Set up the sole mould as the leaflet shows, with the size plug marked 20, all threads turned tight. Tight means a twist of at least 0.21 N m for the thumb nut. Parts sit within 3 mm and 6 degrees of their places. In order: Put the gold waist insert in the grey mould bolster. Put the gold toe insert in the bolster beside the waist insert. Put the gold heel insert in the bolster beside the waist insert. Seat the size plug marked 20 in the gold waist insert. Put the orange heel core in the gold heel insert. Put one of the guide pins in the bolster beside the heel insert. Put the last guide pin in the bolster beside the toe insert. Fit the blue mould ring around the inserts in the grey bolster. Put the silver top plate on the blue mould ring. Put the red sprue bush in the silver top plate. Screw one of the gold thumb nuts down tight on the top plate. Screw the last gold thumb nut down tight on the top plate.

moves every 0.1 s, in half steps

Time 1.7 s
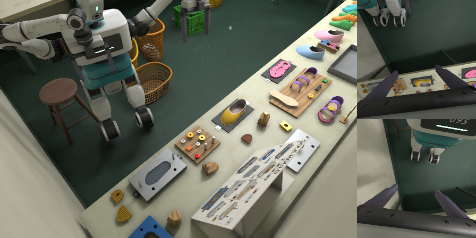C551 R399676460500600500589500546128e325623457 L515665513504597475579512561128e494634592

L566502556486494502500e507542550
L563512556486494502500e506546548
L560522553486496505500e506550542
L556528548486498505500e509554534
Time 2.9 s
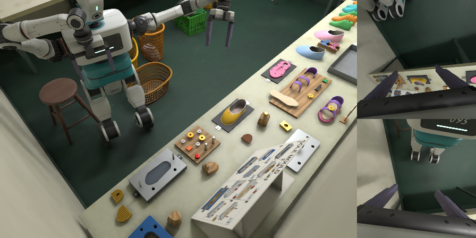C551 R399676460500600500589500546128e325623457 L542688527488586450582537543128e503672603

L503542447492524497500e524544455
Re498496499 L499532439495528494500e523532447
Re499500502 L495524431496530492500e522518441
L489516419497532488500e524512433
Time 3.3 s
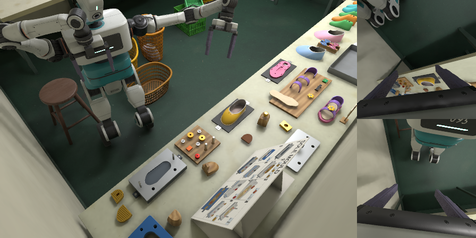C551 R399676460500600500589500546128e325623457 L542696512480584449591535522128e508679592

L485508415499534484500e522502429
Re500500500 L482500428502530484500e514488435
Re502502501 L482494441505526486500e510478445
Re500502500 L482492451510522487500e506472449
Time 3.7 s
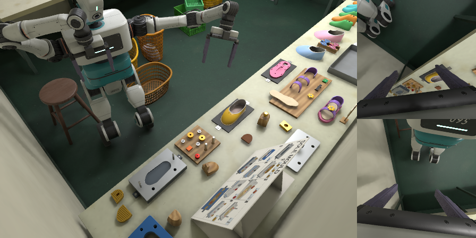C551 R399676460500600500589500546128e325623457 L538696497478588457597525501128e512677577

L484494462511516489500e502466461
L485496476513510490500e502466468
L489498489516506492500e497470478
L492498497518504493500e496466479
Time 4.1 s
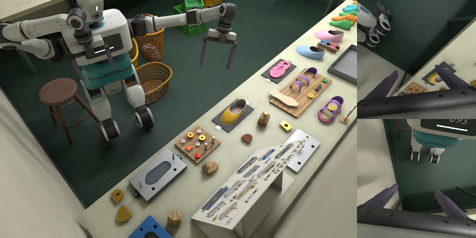C551 R399676460500600500589500546128e325623457 L535696493482593467598518497128e512670570

L498496503516502495500e495466484
L501496508515500494500e494466491
L505494514515498494500
L505492516515496494500e494466491
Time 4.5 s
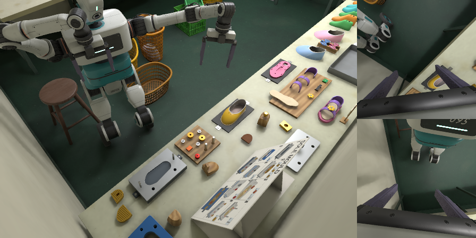C551 R399676460500600500589500546128e325623457 L535694494486597479599514498128e511663567

L507490518515494494500e491464498
L508486519513494493500e492468497
L511488521513494493500e492472497
L511488521510494493500e493474500
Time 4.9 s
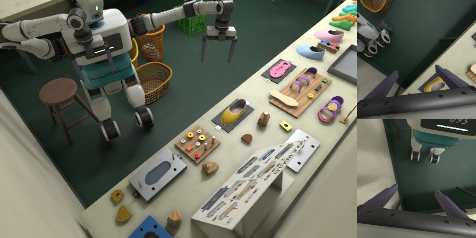C551 R399676460500600500589500546128e325623457 L538692499492599490600508504128e509656566

L510486520510494493500e490476503
L511486521509494494500e492476501
L511488519508494496500e492478501
L509488517506496495500e493482502
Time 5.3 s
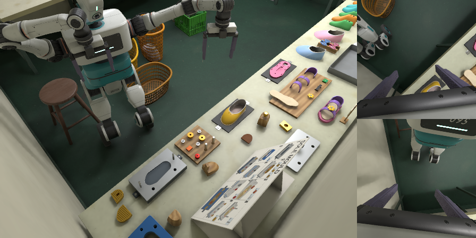C551 R399676460500600500589500546128e325623457 L540689503497600496599504509128e507651566

L509488517506496495500e493486502
L508490516505496496500e496486499
L506494512504496498500e496490502
L504494508504496498500e496492502
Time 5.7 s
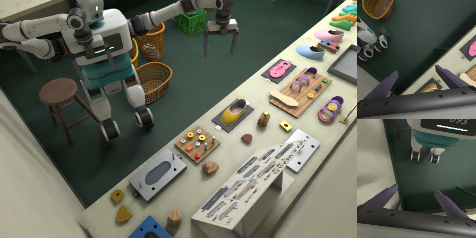C551 R399676460500600500589500546128e325623457 L541687507499600499599501512128e506648567

L502496507e497494500
hold
hold
hold
R485490503
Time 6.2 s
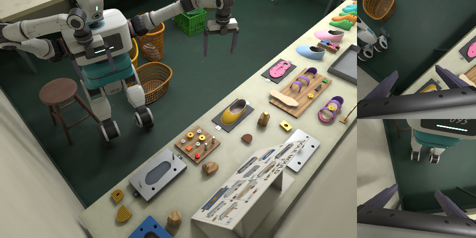C551 R399676460500600500589500546128e325623457 L542686507500600500599500513128e506647567

R468478508
R453468515
R444462517
R441460518
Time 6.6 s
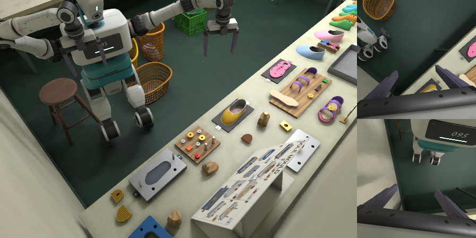C551 R390670463500600500589500546128e317622458 L542686507500600500599500513128e506647567

R445462516
R455468513
R461474511
R472482507e480496513
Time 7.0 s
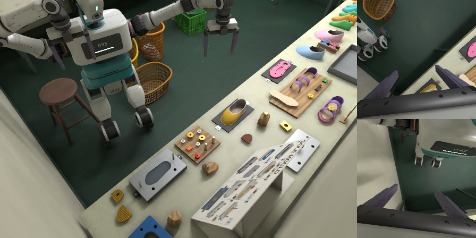C551 R379663466501600500589500546128e309622461 L542686507500600500599500513128e506647567

R484488505
R493494502
hold
hold
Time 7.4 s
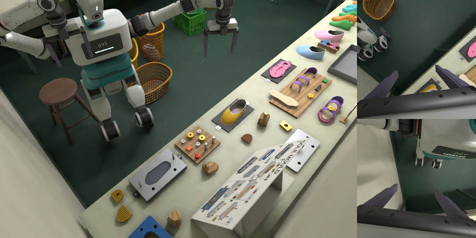C551 R377661466500600500589500546128e307622462 L542686507500600500599500513128e506647567

hold
B503500504
B511500515
B523501530
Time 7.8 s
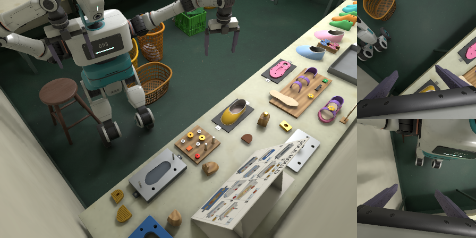C551 R379661465500600500588500548128e310622459 L543686509500600500599500515128e506647568

L504502501 B535501545
R504502498 B545502557
L501502501 B551503566
R503500500 B553504569
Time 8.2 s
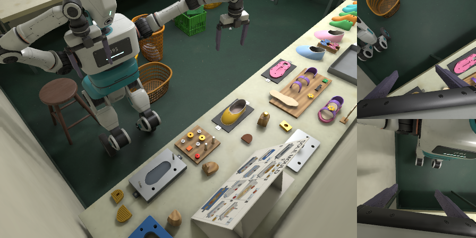C551 R407661449500600500577500564128e335622434 L560686524500600500594500533128e511647574

B552503569
B549503565
B543502557
B534502545
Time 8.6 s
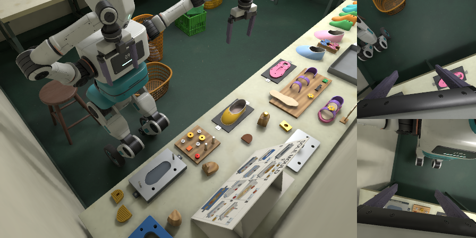C551 R434661440500600500565500576128e371622410 L572687540500600500587501549128e516647582

B523501530
L497498499 B511501514
R496500500 L498498496 B506500498
B513500481
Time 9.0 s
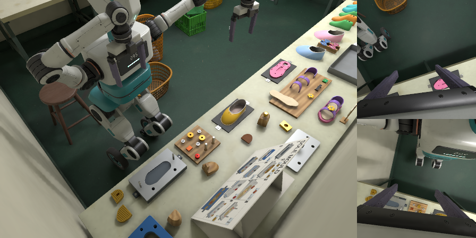C551 R443661438500600500561500579128e382622405 L576686543500600499585501553128e518647583

B526499465
R503502494 L503502494 B538498451
B547497440
L500500496 B552497433
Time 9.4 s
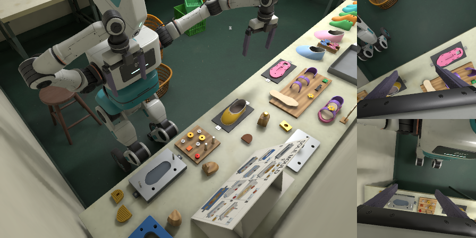C551 R443661421500600500573500568128e378622399 L591686504500600500592500539128e538647557

B553497431
R500500500 B551497434
B546497441
B537498452
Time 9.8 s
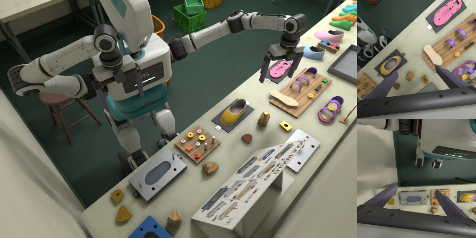C551 R441661400500600500585500553128e372622392 L602687453499600500598501520128e560647514

L500498503 B526499465
L500498506498500499500 B514500481
L501498506 B504500490
R502500504 L501498506 B502500484
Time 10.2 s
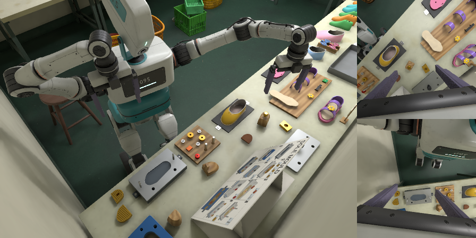C551 R438661396500600500588500548128e369622390 L603686439500600500599500514128e566647498

R500500503 L499498502 B504500471
B505500467
B504500477
hold
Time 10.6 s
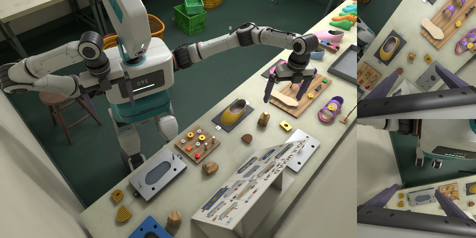C551 R432661394500600500591500540128e363622394 L599686424500600500600500506128e568647486

L502502504
hold
hold
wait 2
E498500
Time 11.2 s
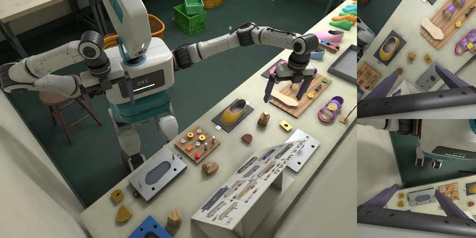C551 R433661394500600500591500541128e363622394 L600686425500600500600500507128e568647487

E482497
E457492
E436488
E435488
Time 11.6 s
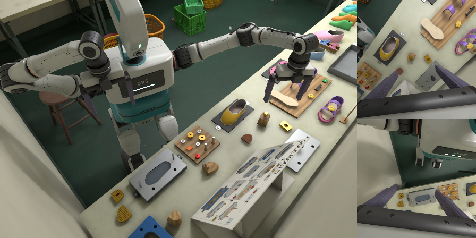C551 R433661394500600500591500541128e363622394 L600686425500600500600500507128e568647487

E454492
hold
hold
hold
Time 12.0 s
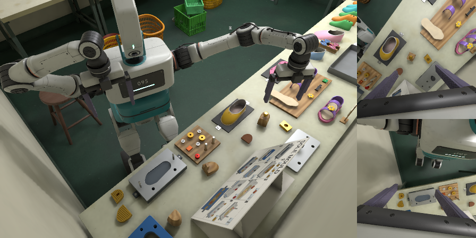C551 R433661394500600500591500541128e363622394 L600686425500600500600500507128e568647487

hold
hold
hold
L515518500500496500460
L529538502500488500460
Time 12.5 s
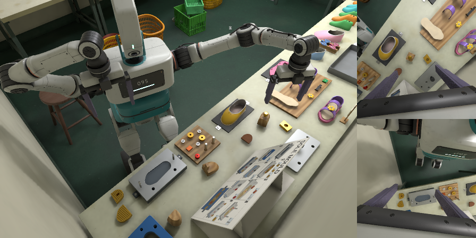C551 R433661394500600500591500541128e363622394 L602689425500600500600500509128e568648486

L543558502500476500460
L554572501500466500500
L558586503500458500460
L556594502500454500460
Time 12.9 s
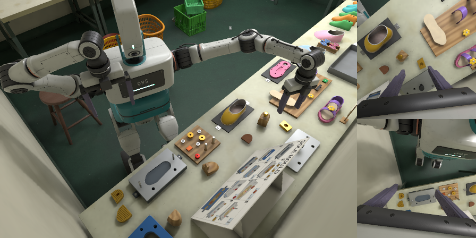C551 R433661394500600500591500541128e363622394 L613706425499600500593501536068e570654485

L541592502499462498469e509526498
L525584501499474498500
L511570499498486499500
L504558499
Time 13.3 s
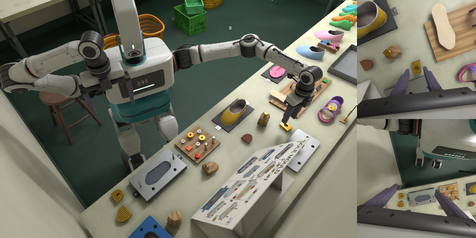C551 R433661394500600500591500541128e363622394 L618722426500600500586500551047e572660484

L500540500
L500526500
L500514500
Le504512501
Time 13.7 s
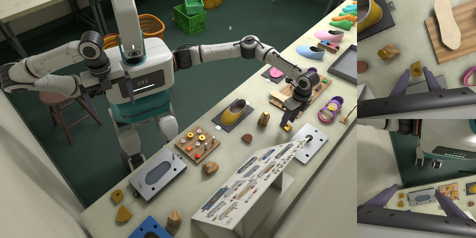C551 R433661394500600500591500541128e363622394 L618728425500600500586500551047e573662485

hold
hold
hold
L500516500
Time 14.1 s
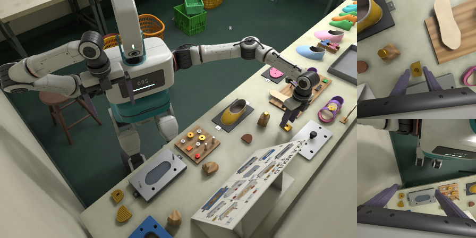C551 R433661394500600500591500541128e363622394 L618728425500600500586500551047e573664486

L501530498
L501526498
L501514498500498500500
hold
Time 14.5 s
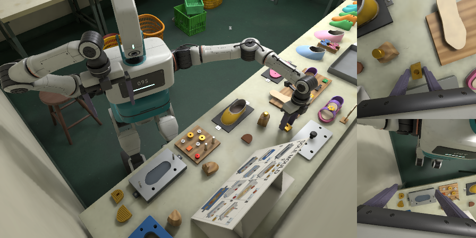C551 R433661394500600500591500541128e363622394 L618733425500600500586500552047e573666485

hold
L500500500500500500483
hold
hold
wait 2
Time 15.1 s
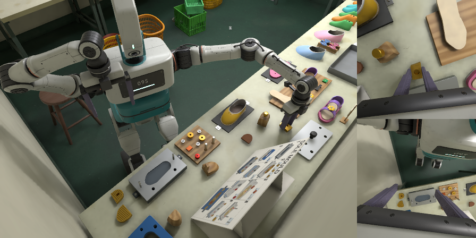C551 R433661394500600500591500541128e363622394 L618733425500600500586500552034e573666485

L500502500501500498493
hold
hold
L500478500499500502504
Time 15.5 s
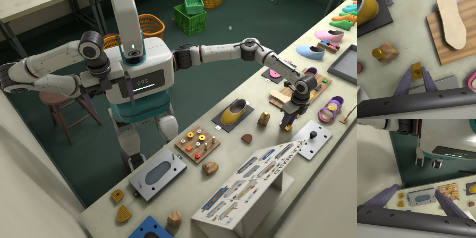C551 R433661394500600500591500541128e363622394 L618733425500600500586500552034e573666486

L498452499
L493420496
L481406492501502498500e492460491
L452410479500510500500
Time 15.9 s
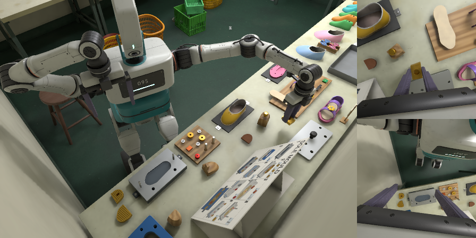C551 R433661394500600500591500541128e363622394 L615716424500600500586500551034e572660485

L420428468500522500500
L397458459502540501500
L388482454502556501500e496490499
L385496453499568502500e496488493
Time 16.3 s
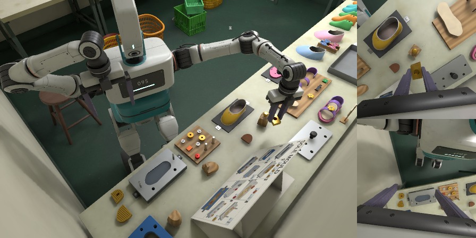C551 R433661394500600500591500541128e363622394 L596708416501600501597499525034e571656485

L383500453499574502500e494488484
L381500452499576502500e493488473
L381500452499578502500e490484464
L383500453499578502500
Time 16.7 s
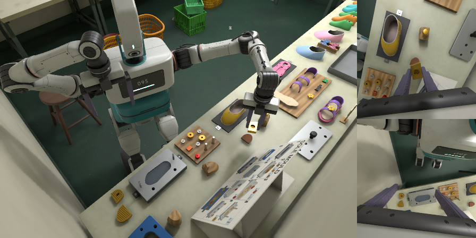C551 R433661394500600500591500541128e363622394 L567708405501600500592499462034e569653480

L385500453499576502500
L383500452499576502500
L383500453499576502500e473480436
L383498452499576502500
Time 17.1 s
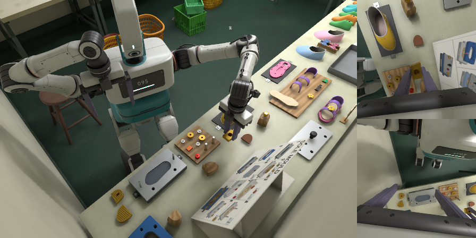C551 R433661394500600500591500541128e363622394 L545709396500600500562500422034e565650467

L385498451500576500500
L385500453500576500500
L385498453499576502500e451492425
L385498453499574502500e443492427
